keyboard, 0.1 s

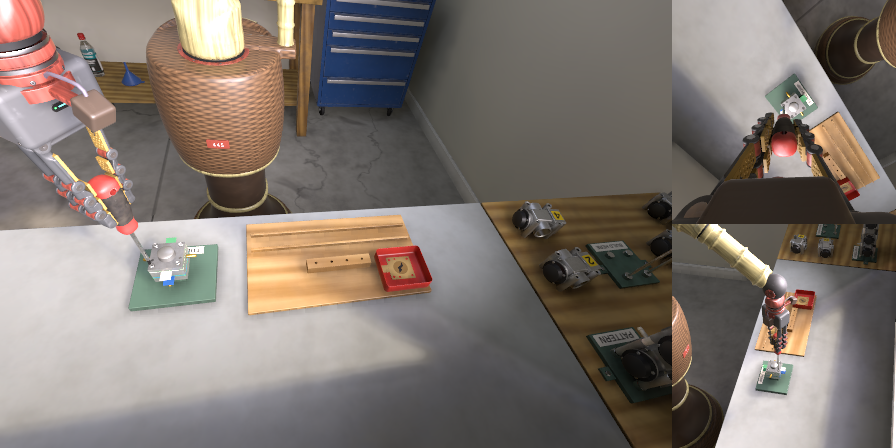R -263 345 288, 1 100 1, 40 -1 92, 30. Camera 601, 10 77 63, 99 -13 0

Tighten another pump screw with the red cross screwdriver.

> d1 s1 q13 x9
